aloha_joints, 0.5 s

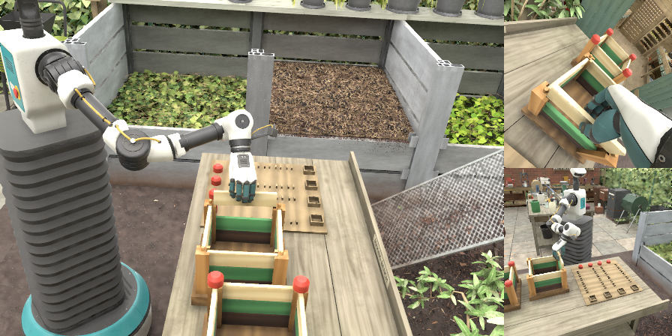R joints 15 63 78 25 -107 100, 324 -707 219, 3 3 -100, -48 -88 -4, 7, tips 15 34 124, 21 58 125, 4 55 125, -12 53 122, -28 53 109. Torso joints 457. Base. Camera -421 -1589 1045, 55 64 -53, 78 -62 5
[0.269, 1.095, 1.353, 0.440, -1.864, 1.739, 0.08, 0.015, 0.034, 0.124, 0.021, 0.058, 0.125, 0.004, 0.055, 0.125, -0.012, 0.053, 0.122, -0.028, 0.053, 0.109, 0.457, 0.000, 0.000, 0.000]

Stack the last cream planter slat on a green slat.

[0.257, 1.076, 1.339, 0.426, -1.841, 1.744, 0.00, 0.016, 0.045, 0.121, 0.021, 0.051, 0.123, 0.004, 0.051, 0.124, -0.012, 0.051, 0.121, -0.028, 0.053, 0.109, 0.457, 0.000, 0.000, 0.000]
